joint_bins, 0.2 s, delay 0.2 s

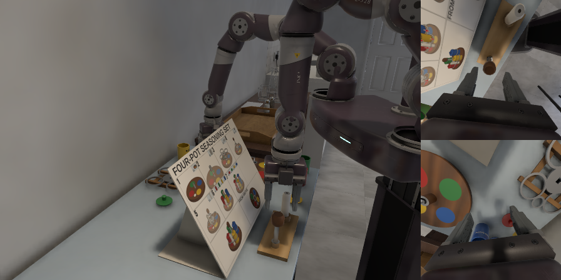R joints 33 56 19 88 -1 18 48, 402 -409 87, -1 0 -100, 98 19 -1, 81. L joints -30 26 39 115 13 0 92, 287 58 147, 0 0 -100, -97 26 0, 56. Torso joints 841. Base. Camera 547 698 582, -11 -92 -37, -99 12 1

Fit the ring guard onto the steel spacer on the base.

112 148 117 100 129 148 139 221 128 128 128 128 128 128 128 152 128 128 128 128
